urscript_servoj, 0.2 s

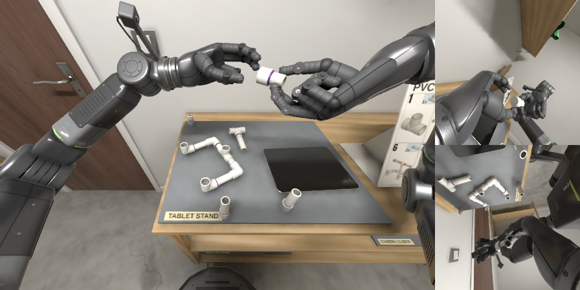R joints 82 43 -16 119 109 -88 -137, 421 -111 310, 60 80 2, -43 35 -83, 13, tips 14 32 124, 23 59 125, 6 61 125, -10 43 55, -22 42 50. L joints 89 32 -56 96 140 -37 29, 463 -53 317, -59 -81 -6, -78 58 -23, 44, tips 15 -18 124, 23 -77 125, 6 -76 126, -10 -40 66, -21 -39 60. Torso joints 176. Base. Head 0 35. Camera 169 -1 409, 71 0 -71, 0 -100 0
servoj([1.4334, 0.7421, -0.2839, 2.0857, 1.9109, -1.5372, -2.3961]) # right
rq_move(221) # right
set_thumb([0.014, 0.032, 0.124]) # right
set_index([0.023, 0.059, 0.125]) # right
set_middle([0.006, 0.061, 0.125]) # right
set_ring([-0.010, 0.043, 0.055]) # right
set_little([-0.022, 0.042, 0.050]) # right
servoj([1.5509, 0.5644, -0.9834, 1.6761, 2.4398, -0.6544, 0.5094]) # left
rq_move(138) # left
set_thumb([0.015, -0.018, 0.124]) # left
set_index([0.023, -0.077, 0.125]) # left
set_middle([0.006, -0.076, 0.126]) # left
set_ring([-0.010, -0.040, 0.066]) # left
set_little([-0.021, -0.039, 0.060]) # left
set_torso([0.176])
set_base([0.000, 0.000, 0.0000])
set_head([0.0005, 0.6095])

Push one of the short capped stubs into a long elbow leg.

rq_move(255) # right
set_thumb([0.014, 0.048, 0.119]) # right
set_index([0.022, 0.053, 0.123]) # right
set_middle([0.005, 0.051, 0.121]) # right
set_ring([-0.010, 0.044, 0.055]) # right
servoj([1.5353, 0.5437, -0.9812, 1.6851, 2.4428, -0.6385, 0.5100]) # left
rq_move(137) # left
set_thumb([0.015, -0.017, 0.124]) # left
set_middle([0.006, -0.077, 0.126]) # left
set_ring([-0.010, -0.040, 0.067]) # left
set_little([-0.020, -0.039, 0.060]) # left
set_base([0.000, 0.000, 0.0003])
set_head([-0.0023, 0.6113])
